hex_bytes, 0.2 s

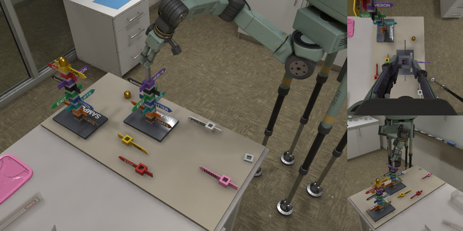R -88 691 956, -36 90 25, 57 0 82, 33. Base. Camera 1802, 0 72 70, 100 0 0

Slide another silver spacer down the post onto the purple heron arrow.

7C2802894800800800CCA800800800
